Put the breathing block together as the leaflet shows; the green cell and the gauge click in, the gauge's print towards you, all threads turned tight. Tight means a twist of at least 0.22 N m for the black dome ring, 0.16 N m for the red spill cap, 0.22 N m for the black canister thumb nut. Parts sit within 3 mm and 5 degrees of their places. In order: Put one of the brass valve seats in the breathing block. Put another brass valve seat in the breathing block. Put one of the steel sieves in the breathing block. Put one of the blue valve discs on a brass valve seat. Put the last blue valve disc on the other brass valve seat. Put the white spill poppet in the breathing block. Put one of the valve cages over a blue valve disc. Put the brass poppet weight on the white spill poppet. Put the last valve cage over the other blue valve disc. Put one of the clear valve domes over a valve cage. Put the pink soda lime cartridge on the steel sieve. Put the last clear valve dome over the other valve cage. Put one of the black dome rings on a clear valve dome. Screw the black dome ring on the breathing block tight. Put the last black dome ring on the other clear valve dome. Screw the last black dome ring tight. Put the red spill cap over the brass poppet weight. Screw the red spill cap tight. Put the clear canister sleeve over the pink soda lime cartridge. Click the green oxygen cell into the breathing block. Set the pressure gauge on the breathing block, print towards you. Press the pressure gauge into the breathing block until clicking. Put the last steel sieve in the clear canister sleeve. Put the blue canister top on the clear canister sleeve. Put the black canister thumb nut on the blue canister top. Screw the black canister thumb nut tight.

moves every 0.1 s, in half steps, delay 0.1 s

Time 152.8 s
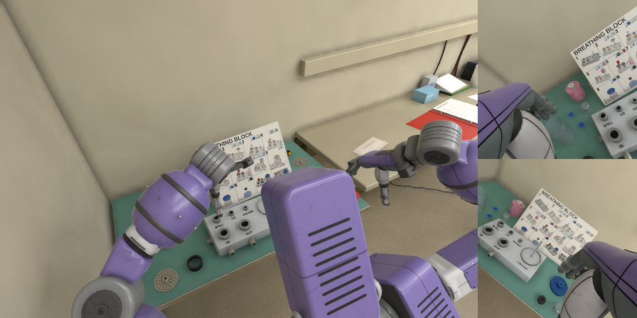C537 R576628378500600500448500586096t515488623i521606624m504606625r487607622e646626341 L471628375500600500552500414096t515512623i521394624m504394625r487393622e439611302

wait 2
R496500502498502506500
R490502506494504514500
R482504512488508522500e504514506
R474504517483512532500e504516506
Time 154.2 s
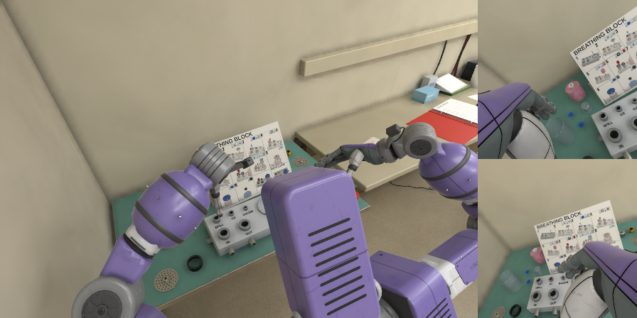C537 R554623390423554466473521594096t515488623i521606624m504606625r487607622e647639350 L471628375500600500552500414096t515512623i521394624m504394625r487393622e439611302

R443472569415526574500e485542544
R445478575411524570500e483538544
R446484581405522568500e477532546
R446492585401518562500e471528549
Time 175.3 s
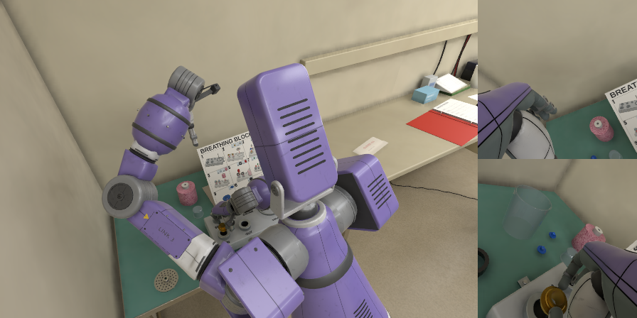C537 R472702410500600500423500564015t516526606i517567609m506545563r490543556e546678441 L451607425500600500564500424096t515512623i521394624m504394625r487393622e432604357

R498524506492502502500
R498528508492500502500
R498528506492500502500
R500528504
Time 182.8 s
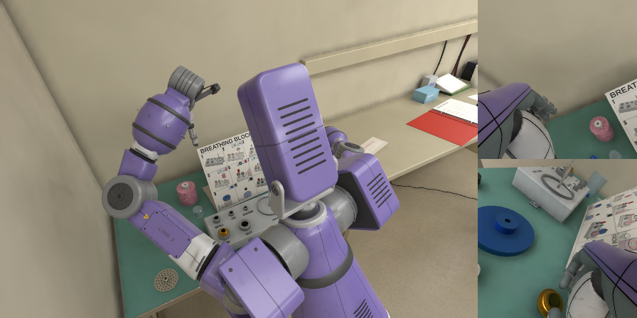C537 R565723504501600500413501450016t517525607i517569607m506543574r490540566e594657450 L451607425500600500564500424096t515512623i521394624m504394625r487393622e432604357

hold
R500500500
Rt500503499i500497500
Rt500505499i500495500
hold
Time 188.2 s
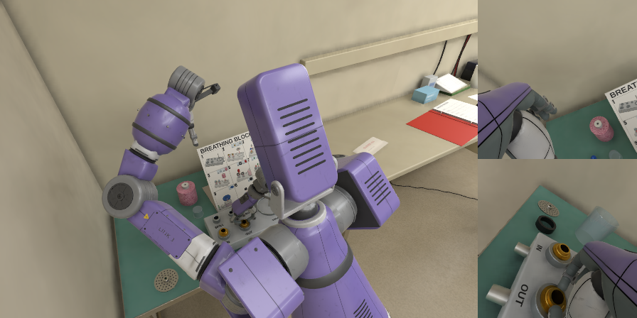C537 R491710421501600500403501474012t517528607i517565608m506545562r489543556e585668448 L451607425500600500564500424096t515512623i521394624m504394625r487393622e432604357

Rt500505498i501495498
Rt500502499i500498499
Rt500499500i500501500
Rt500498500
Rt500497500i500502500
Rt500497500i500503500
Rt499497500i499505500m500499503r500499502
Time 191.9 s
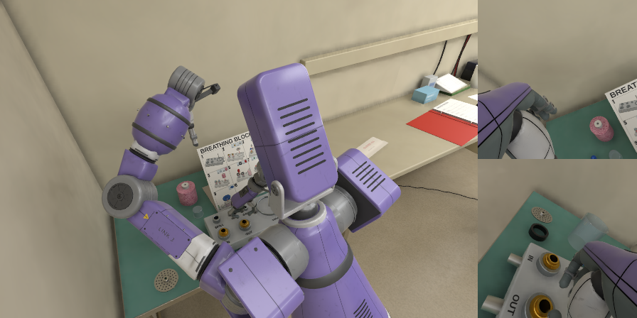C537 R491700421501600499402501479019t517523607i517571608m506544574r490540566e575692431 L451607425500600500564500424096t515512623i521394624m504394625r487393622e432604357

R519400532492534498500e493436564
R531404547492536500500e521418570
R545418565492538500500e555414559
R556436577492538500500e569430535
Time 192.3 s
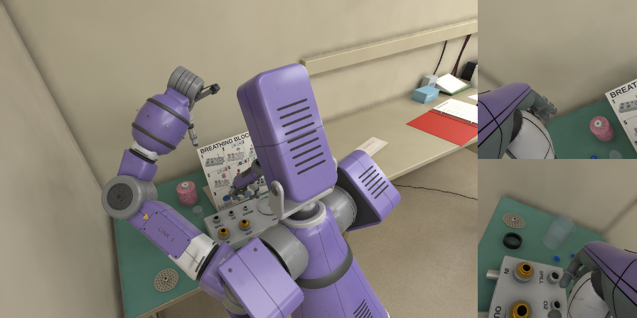C537 R495681427501600494400501502019t517523607i517571608m506544574r490540566e574681443 L451607425500600500565500424096t515512623i521394624m504394625r487393622e432604357

R562456587494538502500
R564474591494536502500
R566488595494536502500
R568494599494538502500
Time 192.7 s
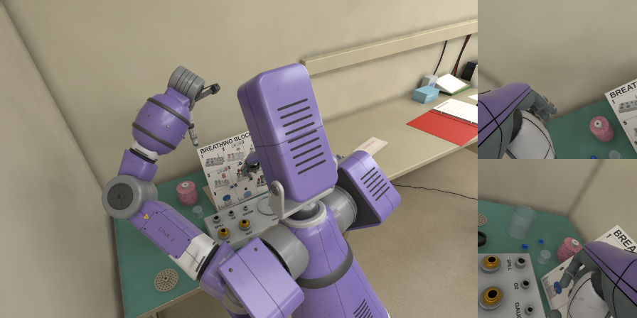C537 R507670443497599489404501529019t517523607i517571608m506544574r490540566e589670446 L451607425500600500564500424096t515512623i521394624m504394625r487393622e432604357

R568500599494538502500e566486477
R568500597494536502500e554490477
R566502595494536504500e544492479
R568500597496538504500e538492481
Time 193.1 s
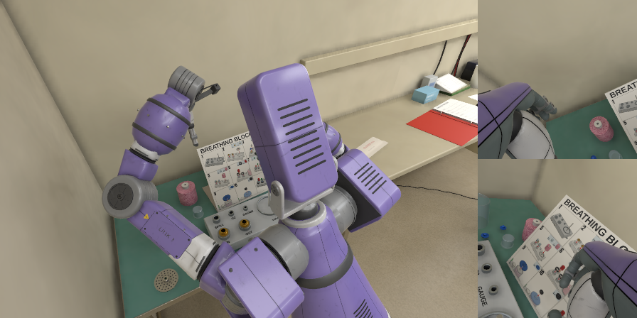C537 R520670463492599485415501553019t517523607i517571608m506544574r490540566e603666442 L451607425500600500564500424096t515512623i521394624m504394625r487393622e432604357

R568502597496538504500e528494483
R570500599496538504500e520492488
R570502597496538504500e514492494
R568504595496538504500
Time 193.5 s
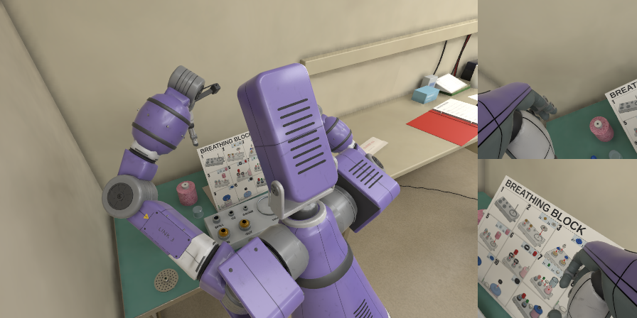C537 R534669483484597484432501573019t517523607i517571608m506544574r490540566e609665439 L451607425500600500564500424096t515512623i521394624m504394625r487393622e432604357

R568506597498538504500
R566508595498538504500
R566518591498538506500
R564528591498538506500
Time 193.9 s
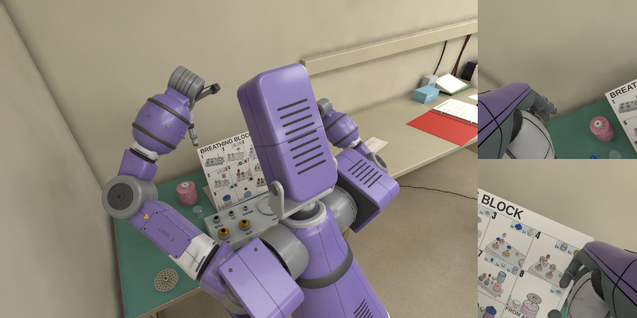C537 R548670503477596487453501588019t517523607i517571608m506544574r490540566e611663439 L451607425500600500564500424096t515512623i521394624m504394625r487393622e432604357

R560544587500538506500
R558558583500538506500
R549576571500538506500
R541588559500538506500
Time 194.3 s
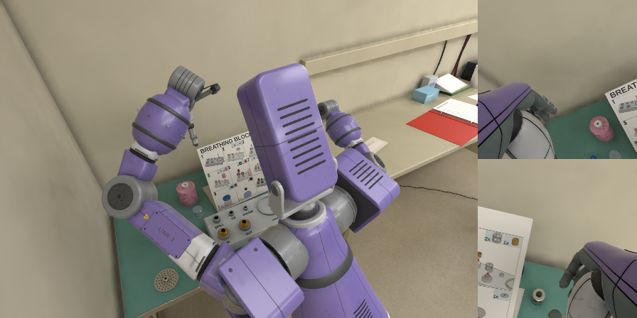C537 R560678521469595492479501598019t517523607i517571608m506544574r490540566e609664439 L451607425500600500564500424096t515512623i521394624m504394625r487393622e432604357

R531602545502538506500
R523610532502538506500
R512612518502536506500
R504606508502532506500
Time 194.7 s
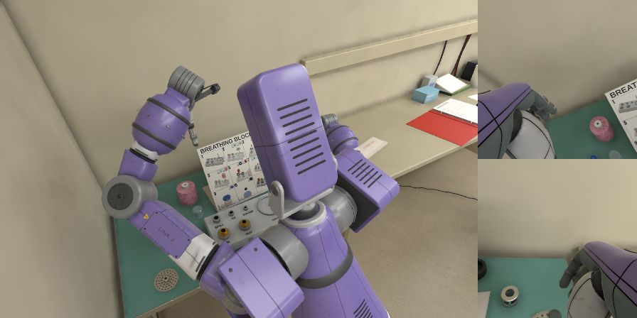C537 R568698532464593501505501600019t517523607i517571608m506544574r490540566e606671437 L451607425500600500564500424096t515512623i521394624m504394625r487393622e432604357

R500588502502526504500
R498562500502518502500
R498534500502510500500
hold
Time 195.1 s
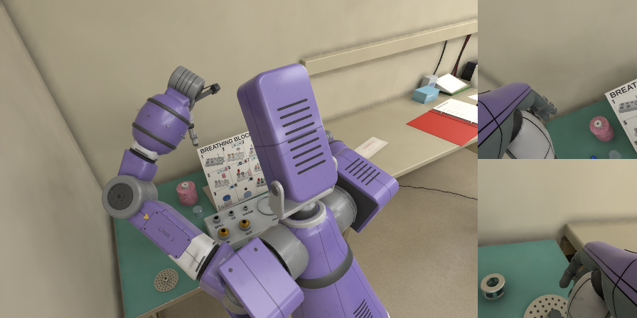C537 R568715533461592509524500597019t517523607i517571608m506544574r490540566e602680433 L451607425500600500565500424096t515512623i521394624m504394625r487393622e432604357

hold
hold
R502512498
R504524496498500500500
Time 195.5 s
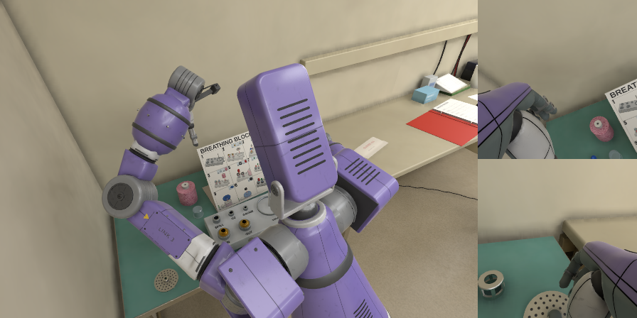C537 R568717533462592510525500597019t517523607i517571608m506544574r490540566e602681432 L451607425500600500564500424096t515512623i521394624m504394625r487393622e432604357

R504534496
R502538498
R502536498
R502530500
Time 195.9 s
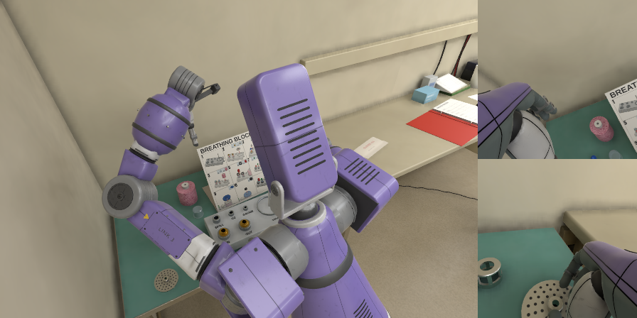C537 R569724533462592509525501597019t517523607i517571608m506544574r490540566e601682431 L451607425500600500564500424096t515512623i521394624m504394625r487393622e432604357

R500518500
hold
R500500500
Rt500503500i500497500
Rt501505500i501495500
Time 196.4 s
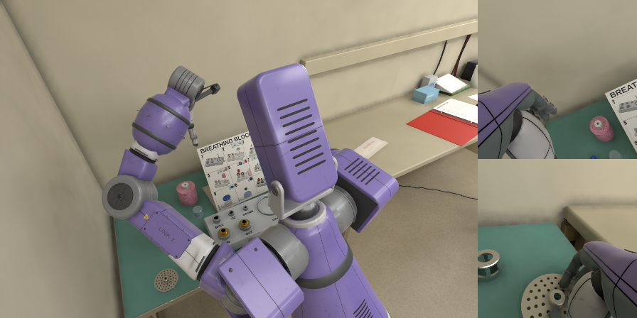C537 R569727533462592509525500597019t517523607i517571608m506544574r490540566e600684431 L451607425500600500564500424096t515512623i521394624m504394625r487393622e432604357

Ri501495500
Ri501495500
Ri500495500
Rt500502500i500495500
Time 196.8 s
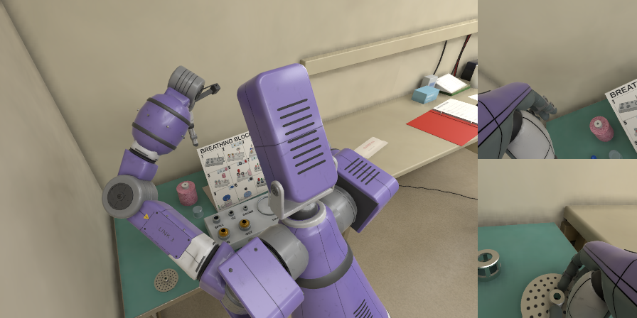C537 R569727533462592509525501597011t518528607i518564608m506544574r490540566e600684431 L451607425500600500565500424096t515512623i521394624m504394625r487393622e432604357

Rt500503500i501495500
Rt500504500i500499500
Rt500501499i500498499
Rt500503498i501495497m500500497r500500498
Rt501506496i502492495r500500497
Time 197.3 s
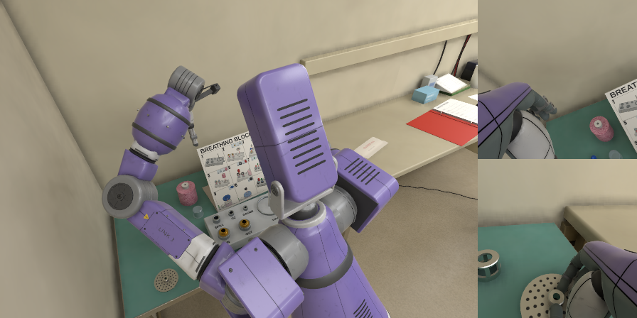C537 R569727533462592509525501597008t517530607i518562608m506543574r490540566e600683431 L451607425500600500564500424096t515512623i521394624m504394625r487393622e432604357

Rm500500497r500500497
R500496500t500508497i501491496m500500497r500500497
R500476500500496500500t500507497m500500497r500500497
R504452496500490500500m500500497r500500497
R514428486500480500500
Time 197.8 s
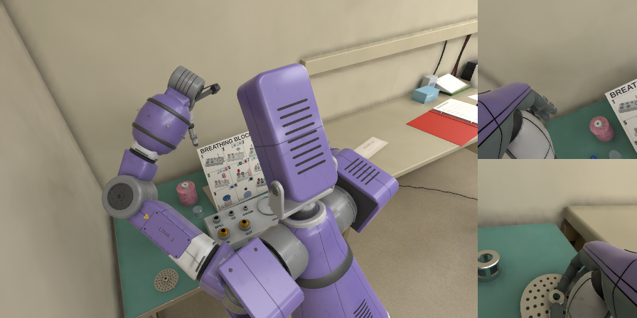C537 R569726532462592509524501597007t517531607i518561608m506544569r490540561e600683431 L451607425500600500565500424096t515512623i521394624m504394625r487393622e432604357

R527416469500472500500m500500497r500501497
R539412453500468502500
R545416441500464502500t501507496m500500497r500501498
R529420429500464500500
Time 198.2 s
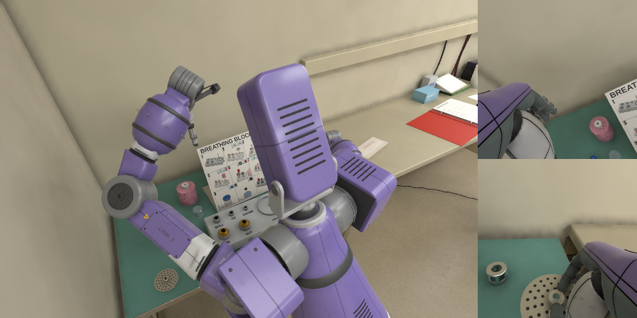C537 R574710527460592503508500600007t517531607i518561608m506544566r490541558e611677429 L451607425500600500564500424096t515512623i521394624m504394625r487393622e432604357

R504424422500464500500m500501498r500501499
R476432416498464500500
R454440415498464500500
R436450417498464500500
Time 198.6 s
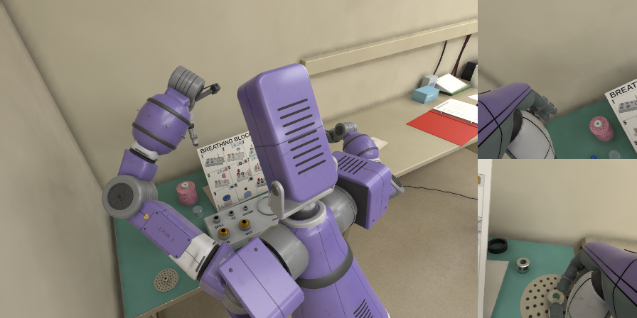C537 R576694511461592494483500598007t518531607i518561609m506544563r490542556e620673422 L451607425500600500564500424096t515512623i521394624m504394625r487393622e432604357

R424458419498464500500
R416464424498464502500
R413466426498464502500
R413468428498464502500
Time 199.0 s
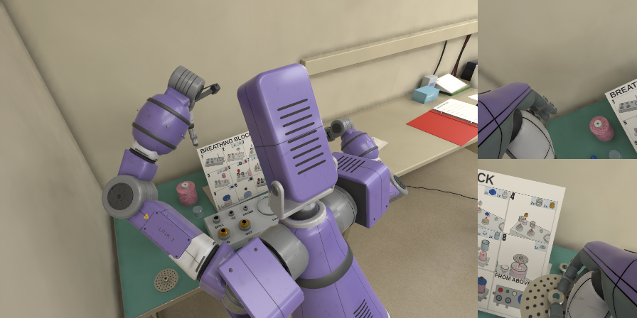C537 R562685494464592484459500591007t518531607i518561609m506545563r490542556e621673421 L451607425500600500565500424096t515512623i521394624m504394625r487393622e432604357

R411468428498464500500
R411468430498464500500
R411468430500464502500
R409468430500466502500
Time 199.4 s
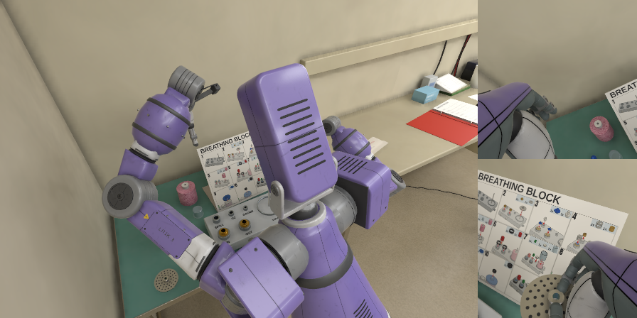C537 R544679479470592475438501578007t518531607i518561609m506545563r490542556e620669425 L451607425500600500565500424096t515512623i521394624m504394625r487393622e432604357

R409470430498466502500
R415470432498466502500
R421474436500468502500e467470545
R439492453500476502500e467494533
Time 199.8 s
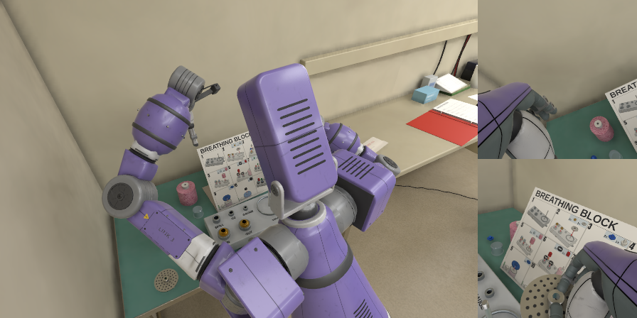C537 R527673465477592468421501561007t518531607i518561609m506545563r490542556e617661434 L451607425500600500565500424096t515512623i521394624m504394625r487393622e432604357

R461512473498482502500e474510517
R480516486498490502500
hold
hold
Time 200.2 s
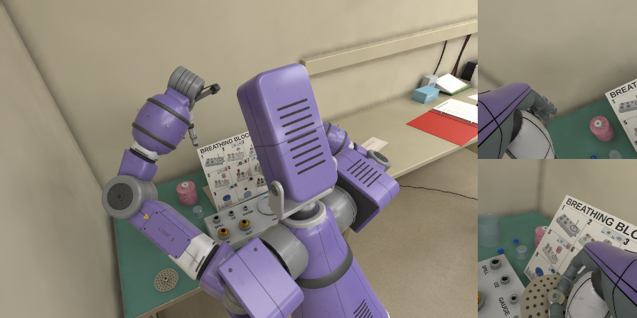C537 R518673458481592465413501550007t518531607i518561609m506545563r490542556e612661439 L451607425500600500564500424096t515512623i521394624m504394625r487393622e432604357

R500500500
R500500498
R500504488
R501510474500500502500
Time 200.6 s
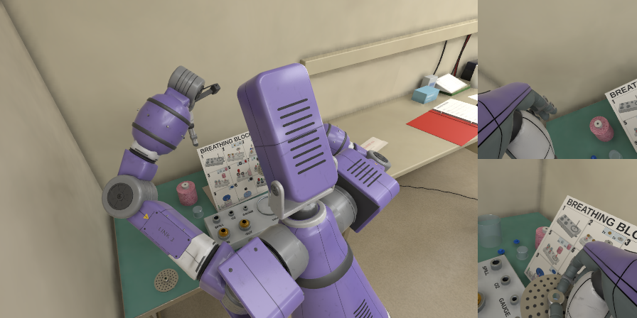C537 R518674457481592465413500550007t518531607i518561609m506545563r490542556e612661438 L451607425500600500564500424096t515512623i521394624m504394625r487393622e432604357

R501514462
R501516458500500502500
R501518458500500502500
R501524464500500504500
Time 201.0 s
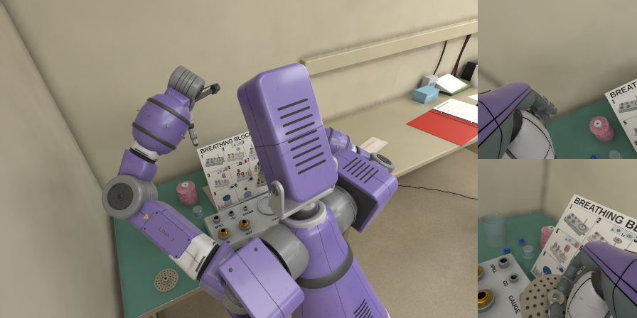C537 R518676451480592465413499550007t518531607i518561609m506545563r490542556e615662435 L451607425500600500564500424096t515512623i521394624m504394625r487393622e432604357

R502530476
R502536490
R500538498
R500542500
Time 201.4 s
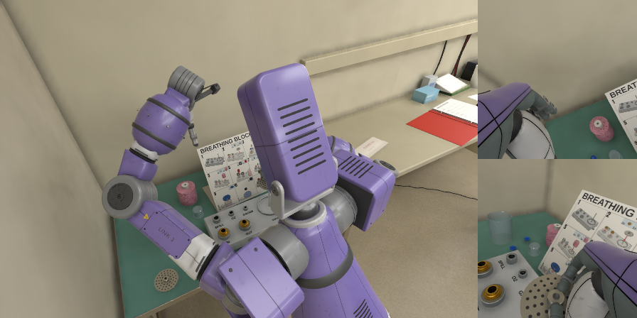C537 R518682446478591466413498550007t518531607i518561609m506545563r490542556e617666431 L451607425500600500564500424096t515512623i521394624m504394625r487393622e432604357

R500548500
R500556500
R500562500
R500564500
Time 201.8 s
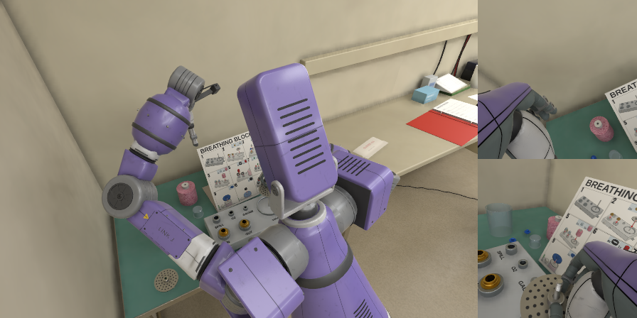C537 R518692446478591465413498550007t518531607i518561609m506545563r490542556e618671427 L451607425500600500564500424096t515512623i521394624m504394625r487393622e432604357

R500562500
R500562500
R500558500
R500554498
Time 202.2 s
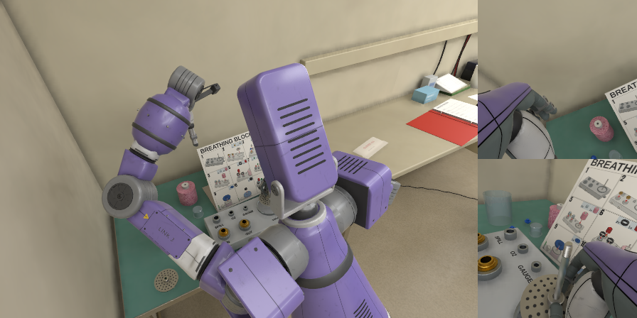C537 R518705446478591465413498550007t518531607i518561609m506545563r490542556e618676422 L451607425500600500564500424096t515512623i521394624m504394625r487393622e432604357

R500542500
R500530500
R500516500
hold
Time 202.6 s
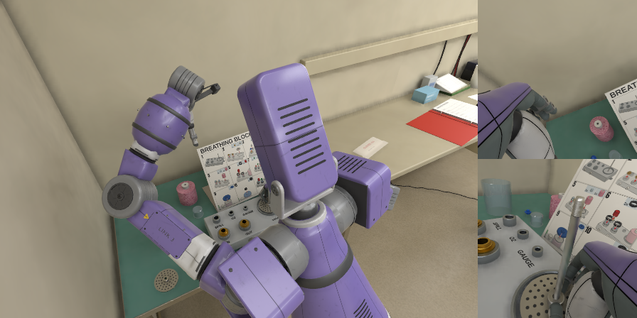C537 R518714446478591465413498550007t518531607i518561609m506545563r490542556e617679419 L451607425500600500564500424096t515512623i521394624m504394625r487393622e432604357

hold
R500502500t500503499i501495498 L480510508e494500490
Rt499500500i500499500 L458520519e490498482
Rt500499500i500501500 L433532531e485494470
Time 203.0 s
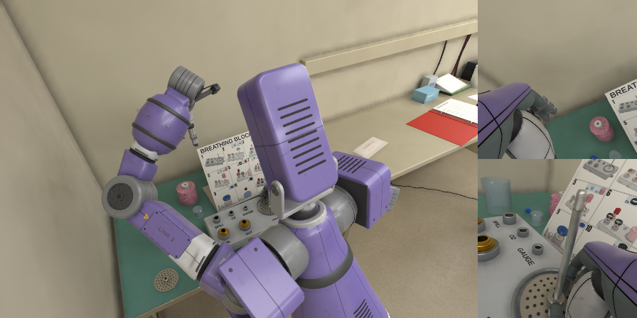C537 R518715446478591466413498550007t518531607i518561609m506545563r490542556e617679419 L450608425500600500564500423096t515512623i521394624m504394625r487393622e431604356

Rt500498500i500502500 L419540538e485494468
Rt500497500i500503500 L411544540e488504482
Rt500496501i500503500 L413542540
Rt499491500i499510499m500499504r500499504 L427534533
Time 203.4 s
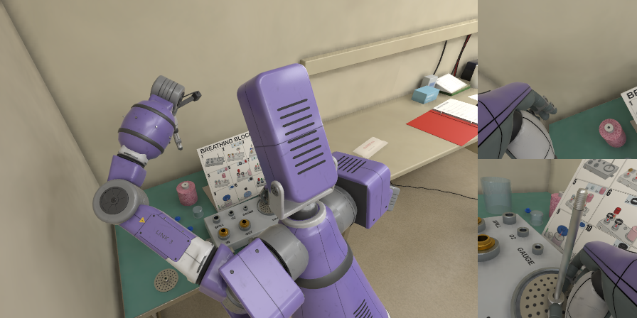C537 R518715446478591466413498550010t518529606i518563608m506545563r490542556e617679419 L435615432500600500564499424096t515512623i521394624m504394625r487393622e429604351

R500496500t498491500i498510499m500500506r500498506 L446526525
R500478500t497492500i499505499m500500506r500498506 L472514515
R500454500i500499500m500500506r500499505 L490504504
R502426500t500502500i500498500m500499505r500500504e500476522 L500500500
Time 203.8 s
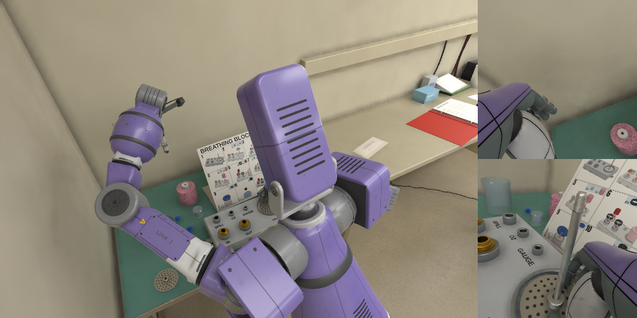C537 R518713446478591465413498550024t517520606i517573607m506544569r490540562e618679420 L423621437500600500564500424096t515512623i521394624m504394625r487393622e428608353

R500408500t501504500e501470528
R500396500e497462536
R500390500t500501500i500497500m500500501
R500386500500500498500t500504500i500496500
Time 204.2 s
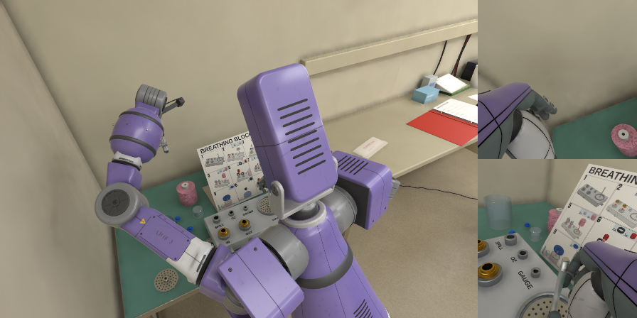C537 R518696446478591466413498550020t517522606i517571607m506543574r490540566e618673425 L423621437500600500564500424096t515512623i521394624m504394625r487393622e428608352

R496388498502502498500
R488394496506508496500i500500501
R480406494510512494500t500501499i500498499m500500499e473440555
R470418495512514492500t500499500i500499500m500501500e439472559
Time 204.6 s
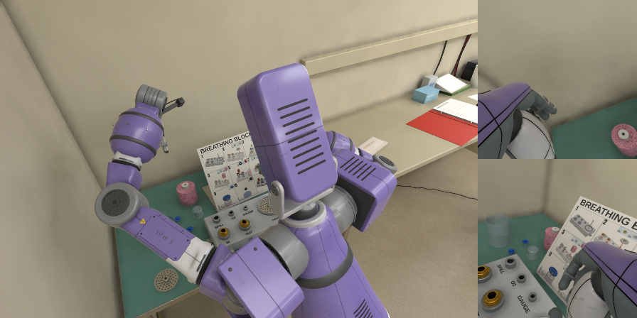C537 R518673445479592468414498552015t517526607i517568608m506543574r490540566e616661436 L423621437500600500565500424096t515512623i521394624m504394625r487393622e428608352

R458432491510514492500t501500500i500498500e403504564
R448440489510514492500t501503499i501496499m500500499r500500498e385506564
R436450487512514492500t500501500i500501500m500500501r500500501e369492561
R414454484514516490500i500502500m500500501r500500501e355466557
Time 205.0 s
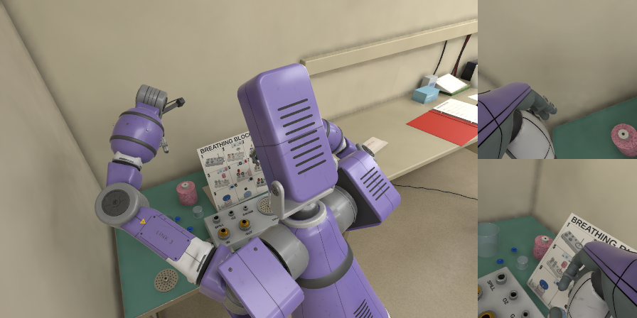C537 R510659444482596477420500560013t517526606i518565607m506544574r490540565e599658448 L423621437500600500565500424096t515512623i521394624m504394625r487393622e428608352

R396468476514518488500m500500501e351440549
R387480474514520486500e361420535
R388494476514520486500e372416519
R388498476514520488500e378414502
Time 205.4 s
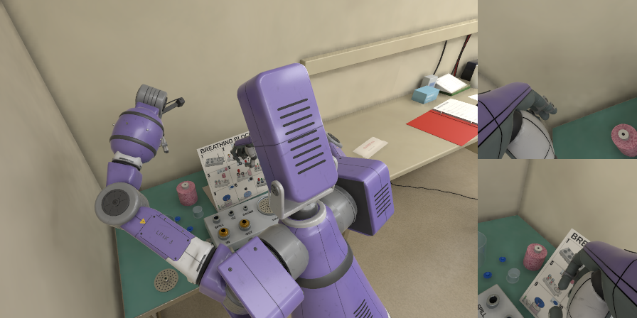C537 R491652440489599488428501570014t517527606i518567608m506544575r490540566e569647458 L423621437500600500565500424096t515512623i521394624m504394625r487393622e428608352

R388504476514520488500e380412486
R386510476512520486500e381412472
R390522478508514488500e397424464
R394536480504508494500e409462462
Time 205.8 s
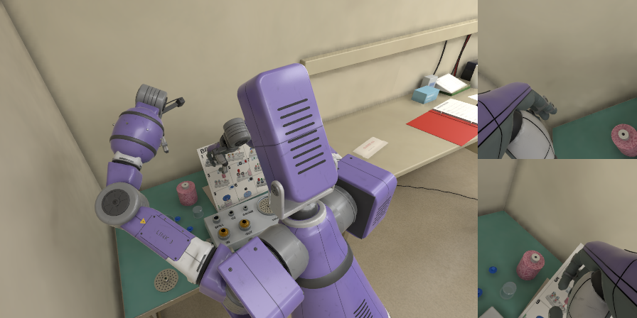C537 R468653435498600498439500579014t517527606i518567608m506544575r490540566e544629455 L423621437500600500565500424096t515512623i521394624m504394625r487393622e428608352

R404550482
R412568482
R422584484
R436594487
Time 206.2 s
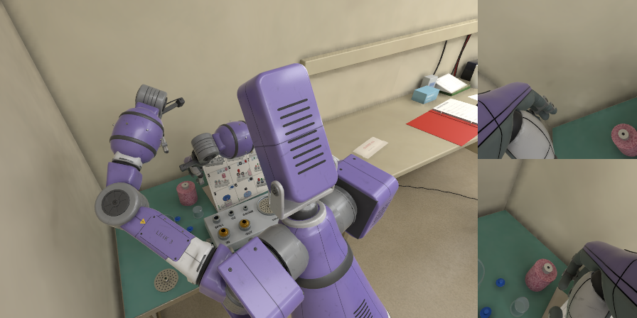C537 R448662431502600500443501582014t517527606i518567608m506544575r490540566e527626447 L423621437500600500565500424096t515512623i521394624m504394625r487393622e428608352

R448602489e466552477
R460610491
R470614493
R480616494
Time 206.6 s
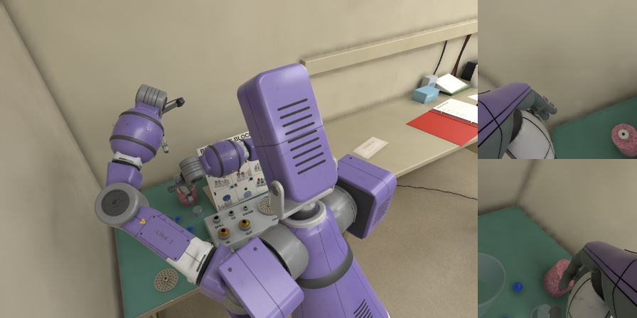C537 R437682429502600501443500582014t517527606i518567608m506544575r490540566e519636442 L423621437500600500565500424096t515512623i521394624m504394625r487393622e428608352

R486612496
R494610498
R498596498
R500570500
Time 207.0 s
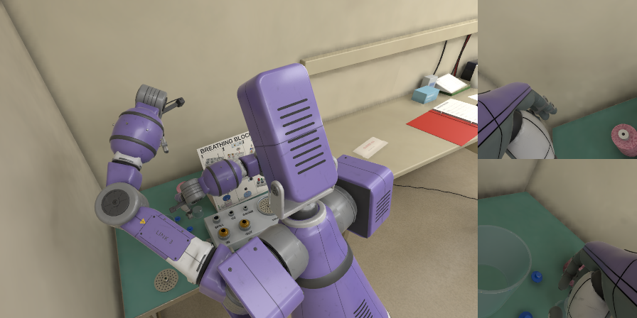C537 R434705428501600500442501582014t517527606i518567608m506544575r490540566e517650438 L423621437500600500565500424096t515512623i521394624m504394625r487393622e428608352

R500546500
hold
hold
hold
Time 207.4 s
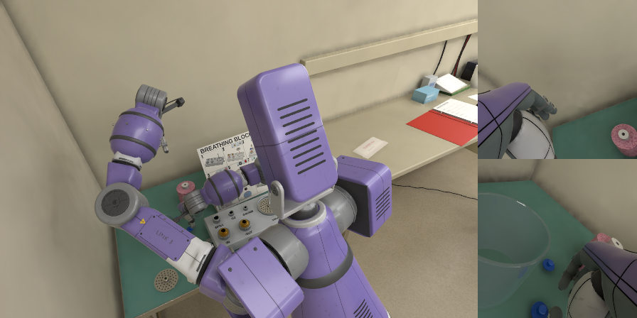C537 R434715428501600500442501582014t517527606i518567608m506544575r490540566e517656437 L423621437500600500564500424096t515512623i521394624m504394625r487393622e428608352

R500500500
R500506500
R500516500
R502526500
R502536500502500502500e500514494
